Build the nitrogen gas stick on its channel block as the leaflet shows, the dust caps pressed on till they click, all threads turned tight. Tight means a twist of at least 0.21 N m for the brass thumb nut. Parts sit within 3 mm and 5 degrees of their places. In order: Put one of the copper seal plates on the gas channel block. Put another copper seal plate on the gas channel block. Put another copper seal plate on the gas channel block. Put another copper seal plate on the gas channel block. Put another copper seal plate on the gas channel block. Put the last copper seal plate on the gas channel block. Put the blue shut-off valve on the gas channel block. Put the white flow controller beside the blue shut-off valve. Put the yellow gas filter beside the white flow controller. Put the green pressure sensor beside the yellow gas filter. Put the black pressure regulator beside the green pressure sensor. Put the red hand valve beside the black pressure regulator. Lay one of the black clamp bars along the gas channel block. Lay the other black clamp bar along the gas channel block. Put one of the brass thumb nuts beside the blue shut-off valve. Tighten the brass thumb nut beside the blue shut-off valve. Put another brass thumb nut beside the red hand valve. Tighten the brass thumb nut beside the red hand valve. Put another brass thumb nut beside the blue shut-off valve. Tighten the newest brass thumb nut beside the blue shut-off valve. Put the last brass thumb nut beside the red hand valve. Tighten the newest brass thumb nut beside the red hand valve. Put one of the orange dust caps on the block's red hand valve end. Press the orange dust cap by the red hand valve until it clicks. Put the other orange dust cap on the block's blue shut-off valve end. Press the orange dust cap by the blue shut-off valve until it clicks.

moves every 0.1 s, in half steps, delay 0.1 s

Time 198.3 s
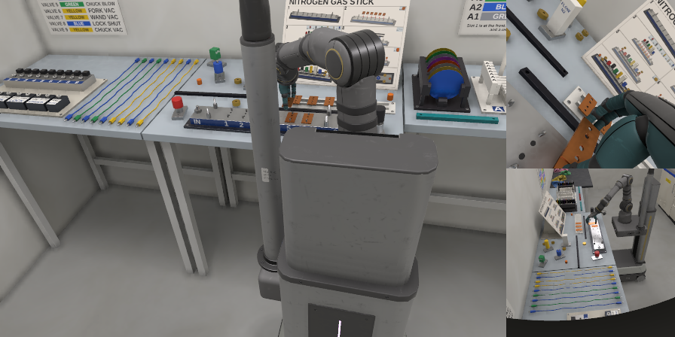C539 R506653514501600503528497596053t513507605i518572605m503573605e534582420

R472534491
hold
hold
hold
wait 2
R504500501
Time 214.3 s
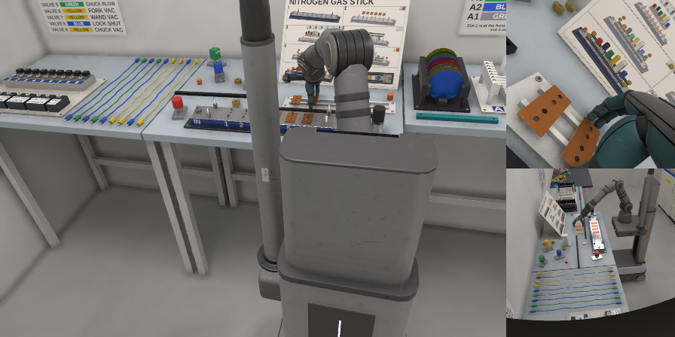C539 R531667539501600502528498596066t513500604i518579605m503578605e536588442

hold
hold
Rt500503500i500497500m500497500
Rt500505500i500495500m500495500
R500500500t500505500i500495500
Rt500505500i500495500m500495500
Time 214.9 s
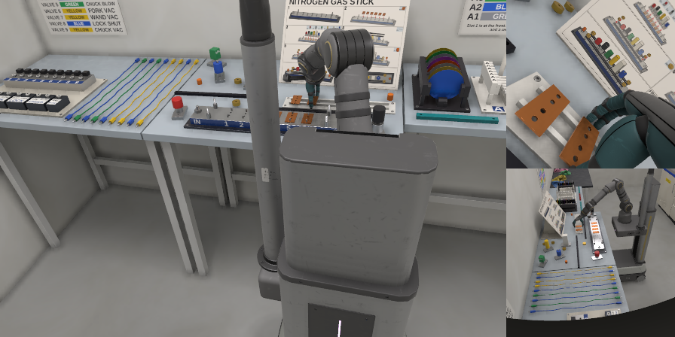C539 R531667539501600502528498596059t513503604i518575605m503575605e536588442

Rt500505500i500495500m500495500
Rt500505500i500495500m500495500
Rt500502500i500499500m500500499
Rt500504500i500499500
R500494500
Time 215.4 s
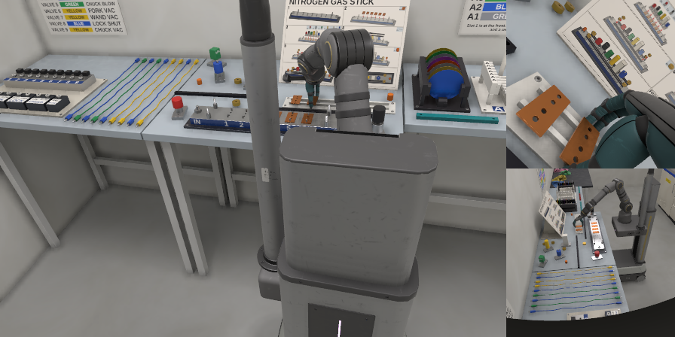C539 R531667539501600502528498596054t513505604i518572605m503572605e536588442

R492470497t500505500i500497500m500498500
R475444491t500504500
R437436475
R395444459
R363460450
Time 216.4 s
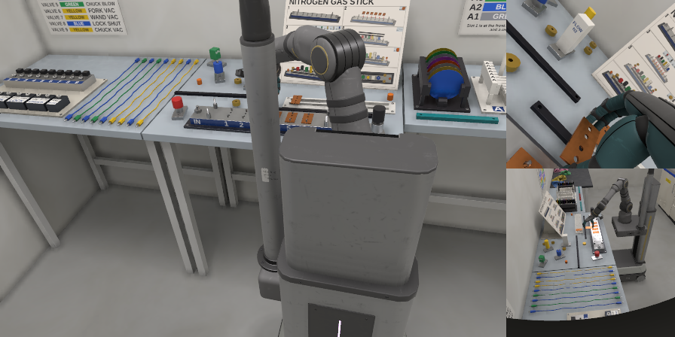C539 R491653525501600502528498596053t513506604i518572605m503572605e528586434

R385516457
R423540471
R462540485
hold
hold
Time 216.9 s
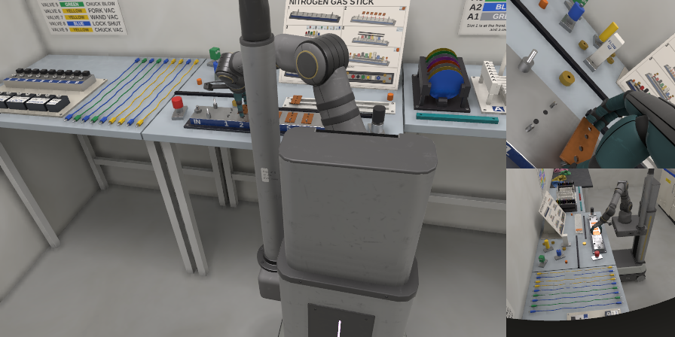C539 R475658518501600502528498596053t513506604i518572605m503572605e522588437

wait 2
R502500501
R503504502501500503500
R503506502
R503506502
R502506501
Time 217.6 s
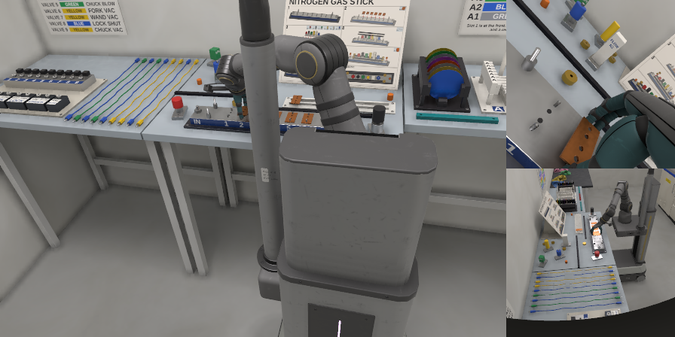C539 R475659519500600502528498596053t513506604i518572605m503572605e522588437

R502506501
R503506499
hold
hold
hold
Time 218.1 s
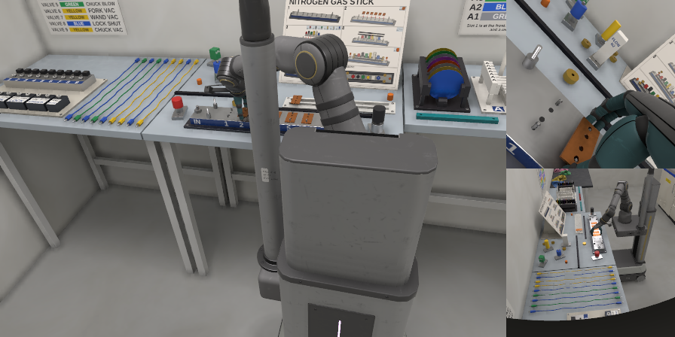C539 R475661519499600502528498596053t513506604i518571605m503572605e522588438

Rt500503500i500498500m500499500
Rt500501500i500499500
Rt500499500i500501500m500501500
Rt500498500i500501500
Rt500498500i500502500m500502500
Rt500497500i500503500m500503500
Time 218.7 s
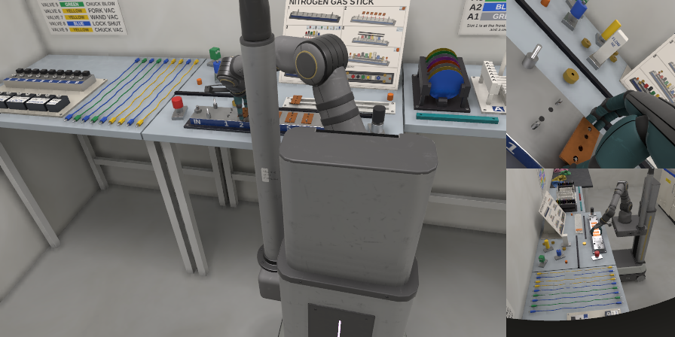C539 R475661519499600502528498596055t513505604i518573605m503573605e522588438

Rt500494500i500506500m500506500
Rt500494500
Rt499494500i500503500m500503500
Rt499497500
R503494502
R511470505
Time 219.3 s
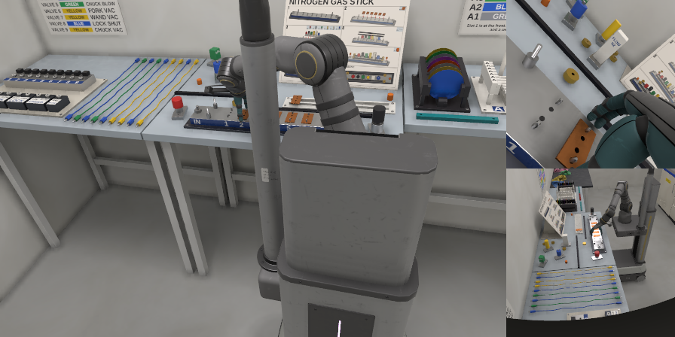C539 R475661519500600502528498596068t513498604i518579605m503578605e522588438

R526448515t500501500
R565450536t500502500
R604472560
R634496577
R645512582501500498500
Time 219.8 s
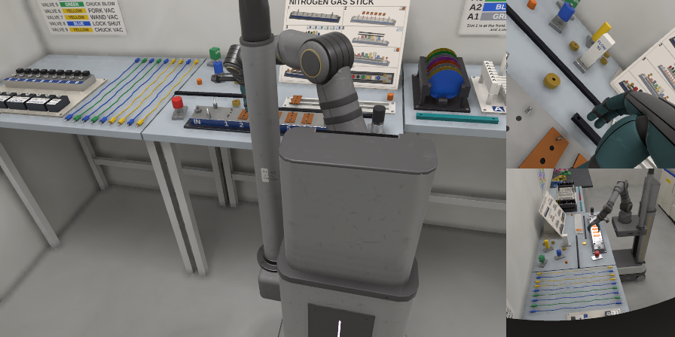C539 R483654523499600502528498596067t513499604i518579605m503578605e525587436

R645518582
R642522580
R619528567
R589534550
R553526528
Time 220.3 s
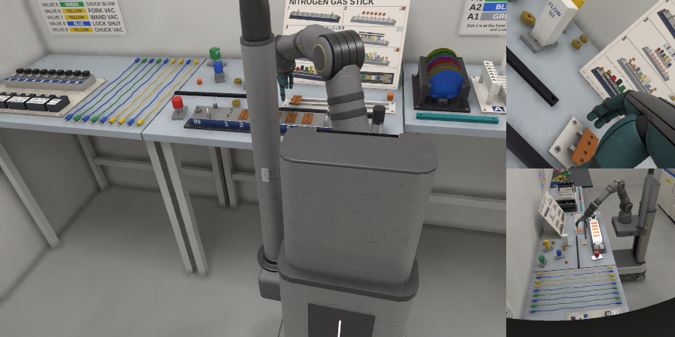C539 R512658540500600502528498596066t513500604i518579605m503579605e532589442

hold
hold
hold
hold
R501510498
R501520498
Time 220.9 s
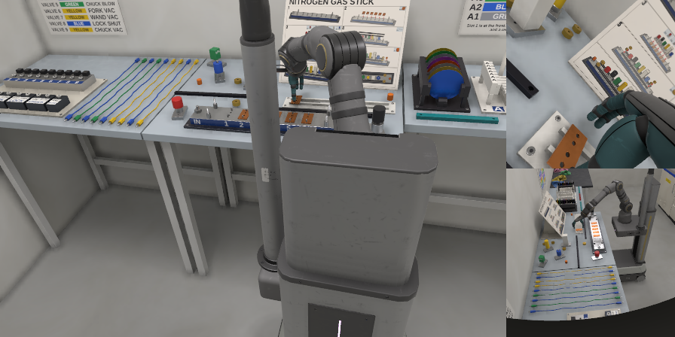C539 R518661544500600503528497596066t513500604i518579605m503579605e533590444

R501532498498500499500
R502534501
R500526500
hold
R501504498
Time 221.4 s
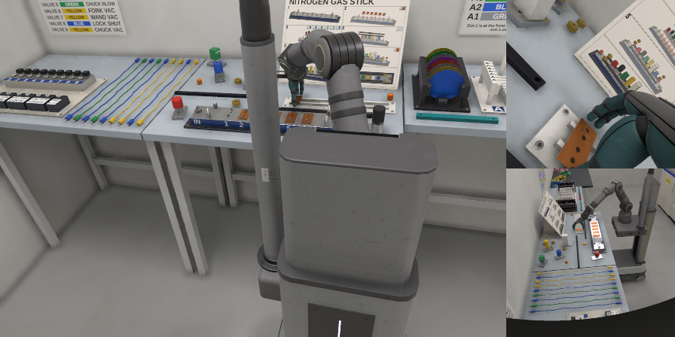C539 R518667543501600502528498596066t513500604i518579605m503579605e532591446

hold
hold
hold
Rt500505500i500495500m500495500
hold
Rt500505500i500495500m500495500
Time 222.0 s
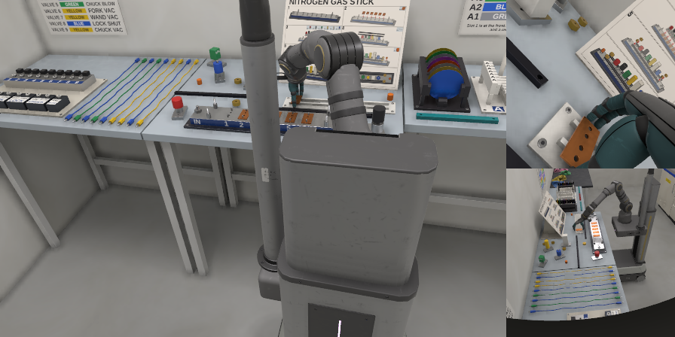C539 R518667543501600502528498596062t513502604i518576605m503576605e532591446

Rt500505500i500495500m500495500
Rt500505500i500495500m500495500
Rt500501500i500495500m500495500
Rt500503500i500499500m500499500
Rt500505500i500499500m500501500
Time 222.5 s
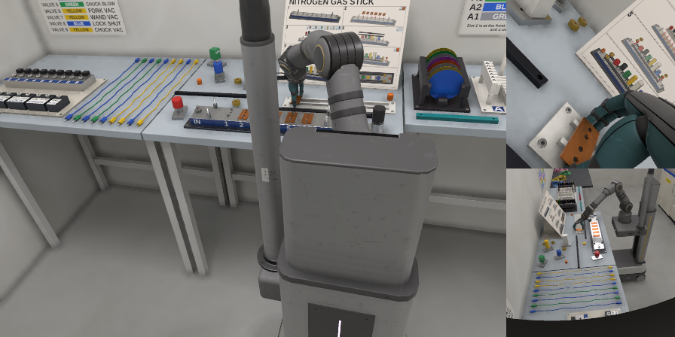C539 R518667543501600502528498596053t513505604i518571605m503570605e532591446

R494486498
R481464492i500498500m500499500
R450450481m500498500
R411452465
R378460453
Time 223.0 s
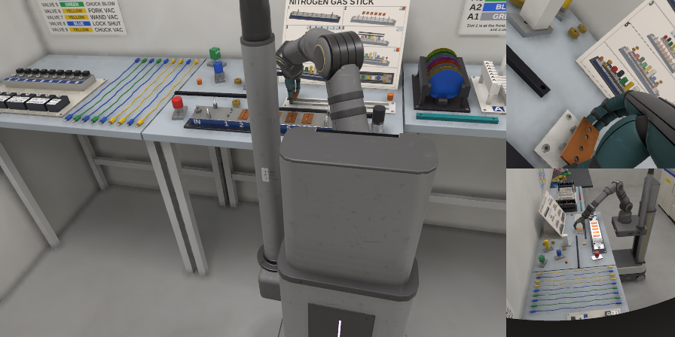C539 R514662542501600502528498596053t513506604i518572605m503572605e532590445

R359468445
R355470444
R353472443
R355476444
R355480444
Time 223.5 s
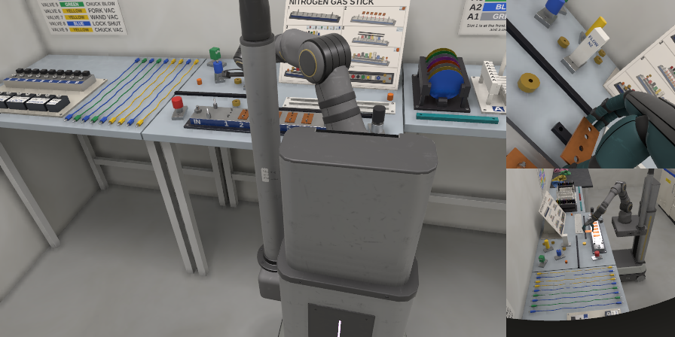C539 R484655531501600502528497596053t513506604i518572605m503572605e524589441

R375500450
R409526464
R448538480
R479530491
hold
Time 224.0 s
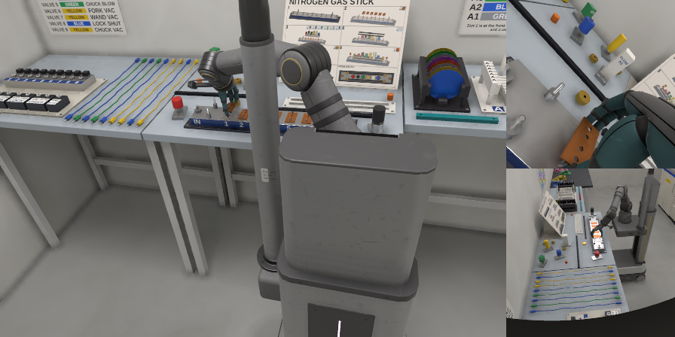C539 R463658522501600502528498596053t513506604i518572605m503572605e515594443

hold
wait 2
R502500501
R503502502
R503506502
R504510501
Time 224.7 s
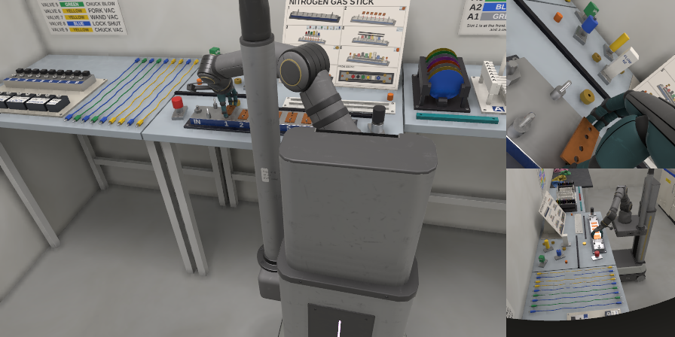C539 R463659522501600502528498596053t513506604i518572605m503572605e514594443

R503510499
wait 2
Rt500503500
Rt500501500i500499500m500499500
Rt500499500i500501500m500501500
Rt500498500i500502500m500502500
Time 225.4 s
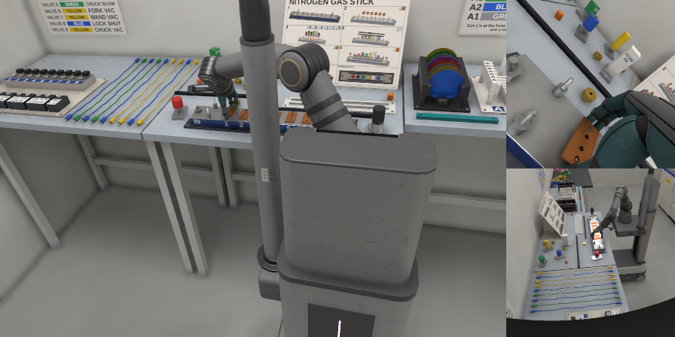C539 R463661522501600502528498596053t513506604i518572605m503572606e514594444

Rt500498500i500502500m500502500
Rt500497500i500503500m500503500
Rt500494500i500505500m500505500
Rt500493500
Rt500494500
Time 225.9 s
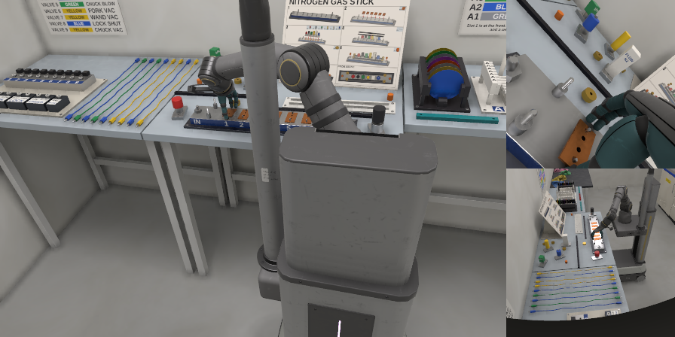C539 R463661522501600502528498596062t512502604i518577605m503577606e514594444

Rm500502500
R502494501
R502466501t501500500
R502428501t501501500
R502384501t500502500
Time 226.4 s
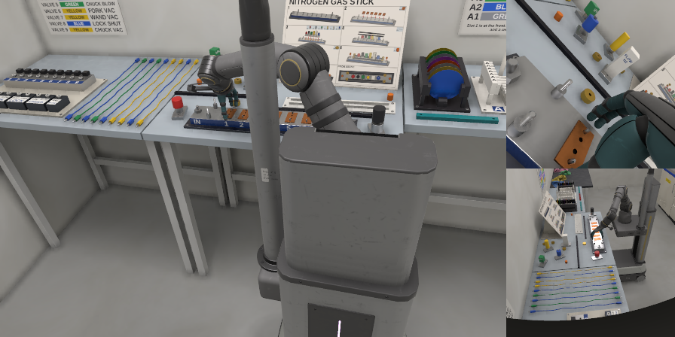C539 R463658522501600502528498596068t513498604i518578605m503579605e514594443

R503358499
R503362499
R503384499
R503428499
hold
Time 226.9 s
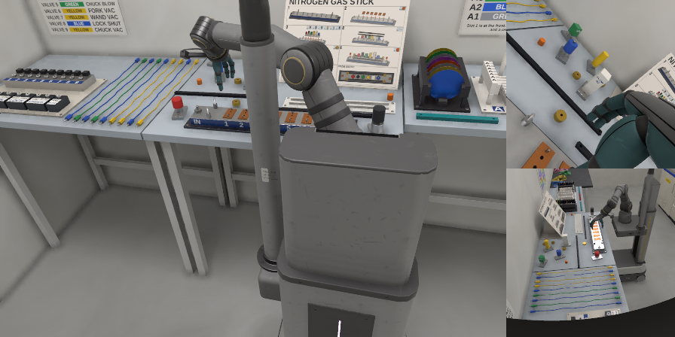C539 R463631522501600502528498596066t513500604i518578605m503579605e515593442

R503490499
hold
hold
B500502500
B501507500
B503515500
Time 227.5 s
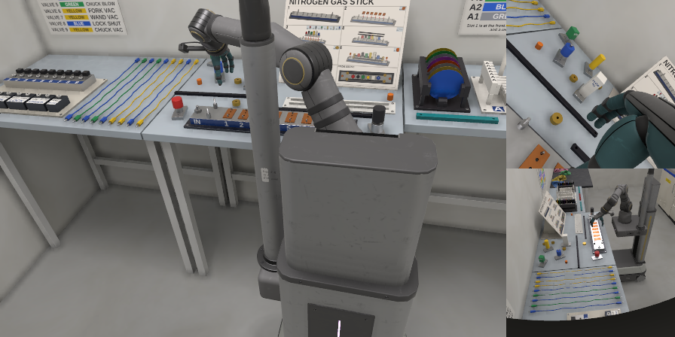C539 R463630522501600502528498596066t513500604i518578605m503579605e515593442

B504524500
B505533500
B506541500
B508548500
B509554500
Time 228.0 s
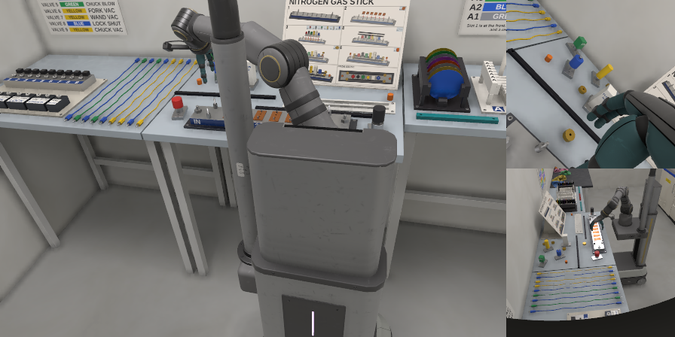C539 R449630529501600502528498596066t513500604i518578605m503579605e503593447

B510560500
B510566500
B511570500
B512573500
B513575500
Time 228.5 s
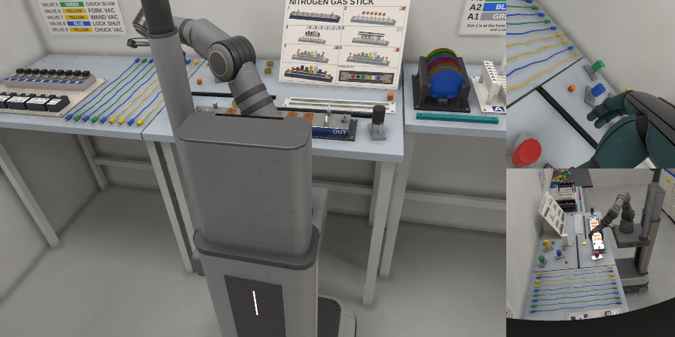C539 R420630542501600502528498596066t513500604i518578605m503579605e475593460

B512577500
B512578500
B512577500
B512575500
B512572499
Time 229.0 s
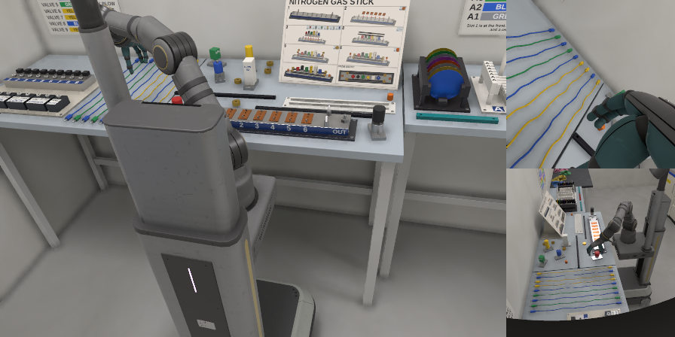C539 R382630561501600502528498596066t513500604i518578605m503579605e434593480

B511569499
B511564500
B509559500
B509552500
B507546500
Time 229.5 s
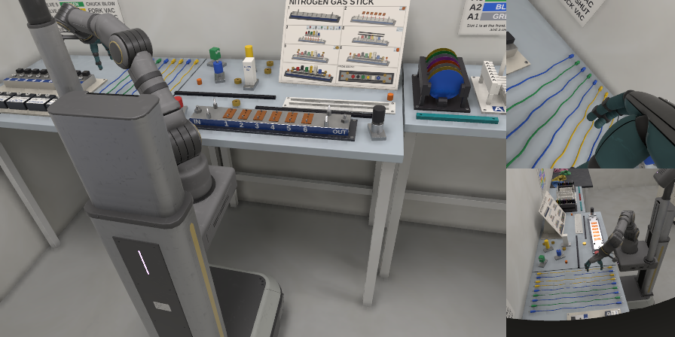C539 R356630574501600502528498596066t513500604i518578605m503579605e410593492

B506538500
B505531500
B504522500
B502513500
hold
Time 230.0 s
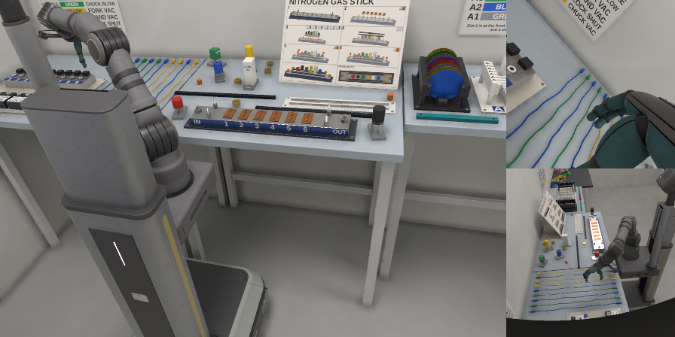C539 R341631581501600502528498596066t513500604i518578605m503579605e393593500

hold
hold
hold
R531500508500498500500t500502500i500499500m500499500
R565500514500494500500t500505500i500495500m500495500
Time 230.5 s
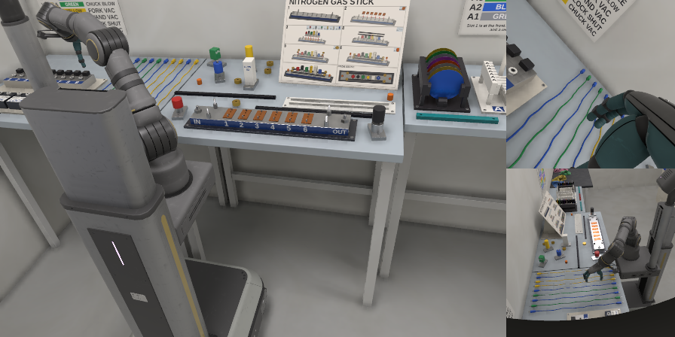C539 R341630581501600502528498596066t513500604i518578605m503579605e393592500

R609500524500490500500t500505500
R636502530499488502500t500505500i500495500m500495500
R650504535499486502500t500505500i500496500m500495500
R656504536499486502500t500511500i500493500
R656504536498486499500t500502500i500498500m500498500
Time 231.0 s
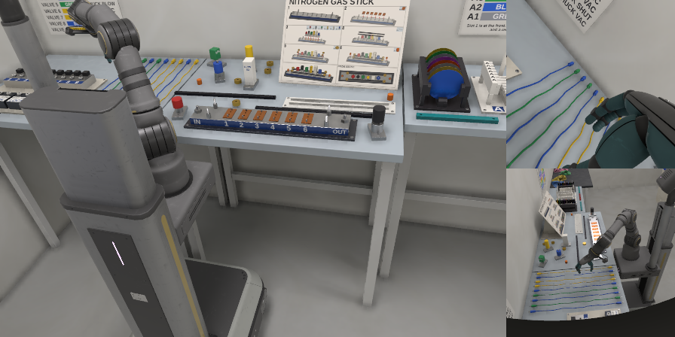C539 R364631586500600502521498598052t513507604i518571605m503572606e403587494

R658502537498486499500t500509499i500494499m500496499
R659504536498486499500t500497500i500502500m500499500
R657504535500486500500
R656504536500486500500
R656504536500486500500m500501500
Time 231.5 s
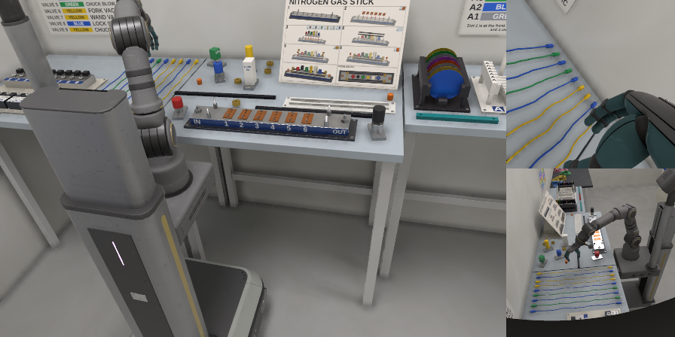C539 R396632594500600501511499599047t513510604i518570605m503570605e412584490

R656504536500486500500
R656504536500484500500
R656506536498484499500
R654512535498484499500
R644536533498486499500
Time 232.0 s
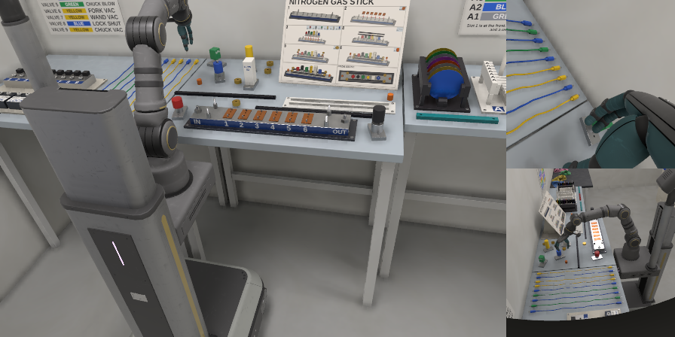C539 R431633602500600500499500600049t513509605i518570605m503570605e423588499

R624564527500486500500
R586582519500488500500
R550582512500490500500
R519556503
R506530502
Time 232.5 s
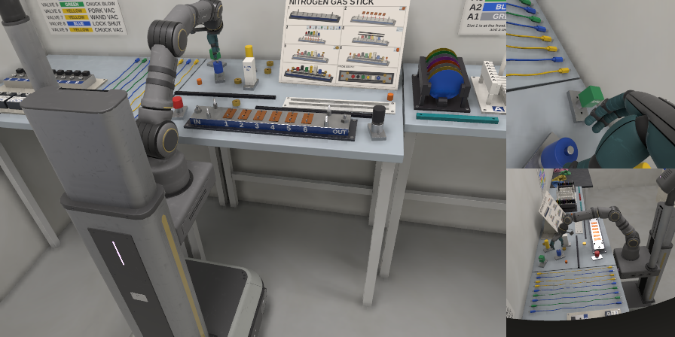C539 R449647606500600499491501600049t513509605i518570605m503570605e432594506

hold
hold
hold
R500514500
R500528500
R500542500
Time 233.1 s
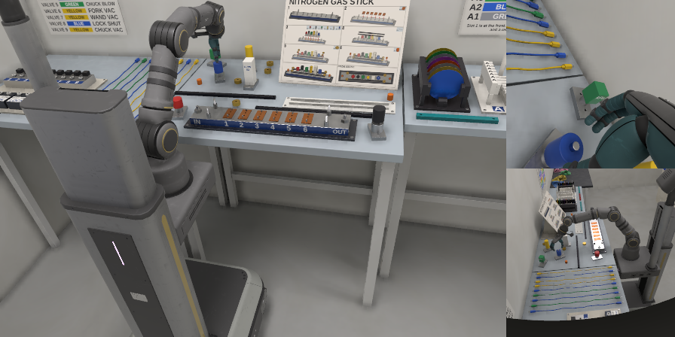C539 R449649606500600500490500600049t513509605i518570605m503570605e432594506

R500544500
R501534498
hold
hold
hold
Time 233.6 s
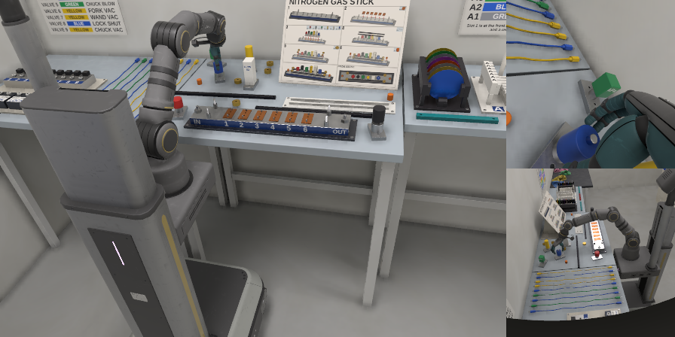C539 R449656606500600499490501600049t513509605i518570605m503570605e433595507

hold
Rt500505500i500495500m500495500
hold
Rt500505500i500495500m500495500
Rt500504500i500495500m500495500
Rt500504500i500495500m500495500
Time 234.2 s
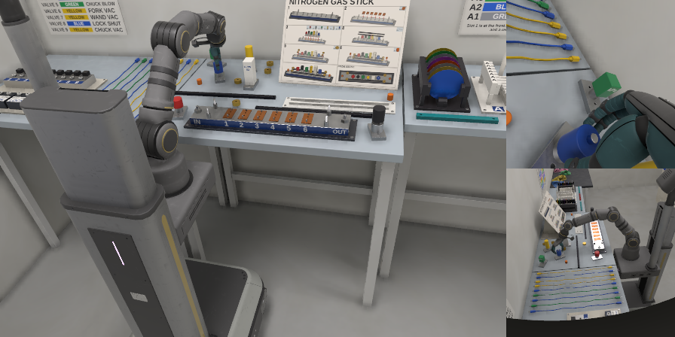C539 R449657606500600500490500600039t513513605i518565605m503565605e433595507

Rt500504500i500495500m500495500
Rt500504500i500495500m500495500
Rt500504500i500499500m500495500
Rt500502499i500498499m500499499
Rt500508498i500494498m500498498
Rt501514497i499489498m500496498
Rt501516497i499489498m500494499
R505490489500502500500
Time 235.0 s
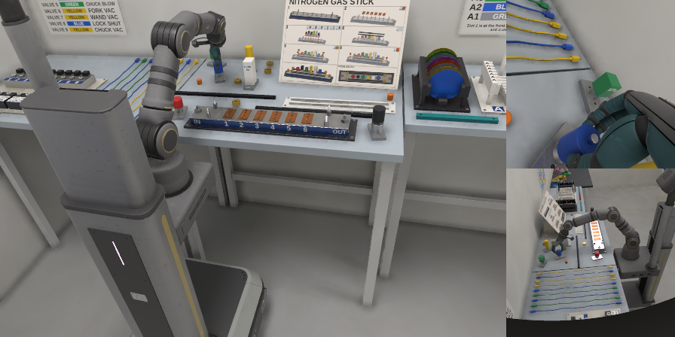C539 R449657606500600500491500600029t513518604i518560605m503559605e433595507

R513478466500504500500t501516496i500489497
R528466429500506500500m501494498
R541458391502510501500
R550458363500512500500
R556460347500512500500
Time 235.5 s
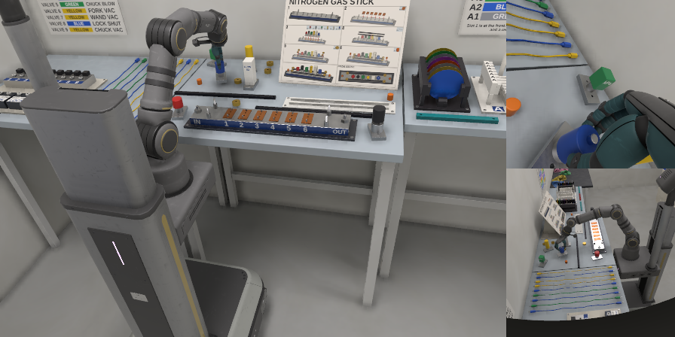C539 R452653597500600500493500600028t513518604i518559605m503559605e431590499

R558462344498512499500
R560464345498512499500
R565466348498514499500
R571466350499514502500
R582464355499514502500
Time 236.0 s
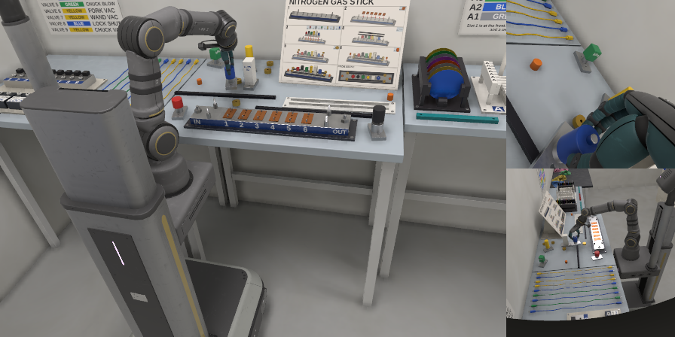C539 R465645563501600500504500600028t513518604i518559605m504559605e419581475

R592464362499512502500
R602464371497512501500
R611464377498512499500
R619464382498514499500
R623464387500514500500
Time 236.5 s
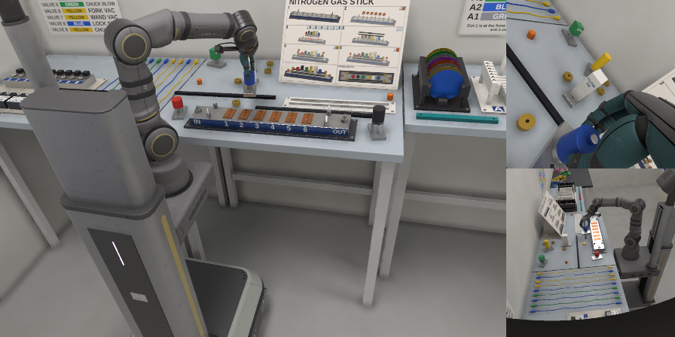C539 R483639538500600500512500599028t513518604i518559605m504559605e417581471

R627466392500514500500
R627470395497514501500
R627488399498514499500
R622516403498514499500
R599548419500512500500
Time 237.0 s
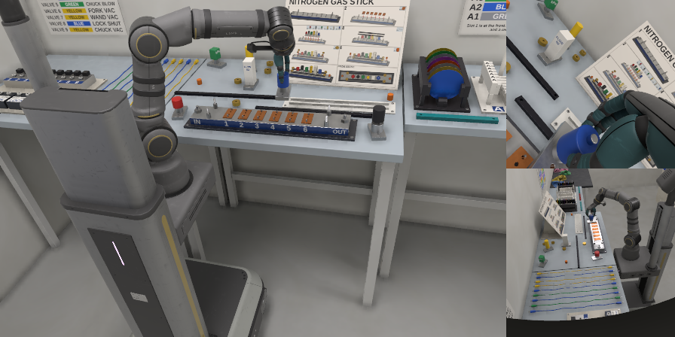C539 R509633515500600500522500598028t513518604i518559605m504559605e429583475

R566570448500510500500
R532566473
R510544492
hold
hold
